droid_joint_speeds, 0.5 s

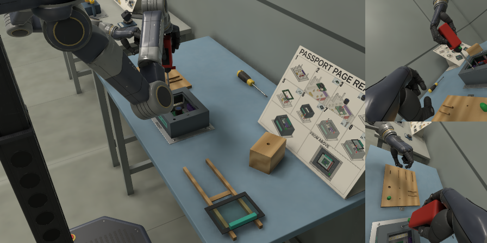R joints 4 37 -52 101 30 -83 4, 425 85 239, 2 0 -100, 57 82 1, 36, tips 10 21 124, 22 70 126, 4 73 126, -13 62 121, -28 65 109. L joints 107 49 -109 78 -38 57 71, 422 312 151, 47 -47 -74, -53 52 -67, 7, tips 18 -31 106, 18 -63 108, 6 -43 74, -10 -41 66, -21 -39 60. Torso joints 754. Base. Camera -27 -1079 845, 32 74 -59, 90 -43 -6

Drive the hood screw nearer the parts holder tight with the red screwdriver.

[0.02, -0.05, -0.02, -0.03, -0.02, 0.05, -0.03, 0.78, 0.003, 0.000, 0.000, 0.000, 0.000, 0.000, 0.000, 0.000, 0.000, 0.000, 0.000, 0.000, 0.000, 0.000, 0.000, -0.01, 0.00, 0.01, -0.01, 0.00, 0.00, 0.00, 0.93, 0.000, 0.000, 0.000, 0.000, 0.000, 0.000, 0.000, 0.000, 0.000, 0.000, 0.000, 0.000, 0.000, 0.000, 0.000, 0.000, 0.000, 0.000, 0.000]
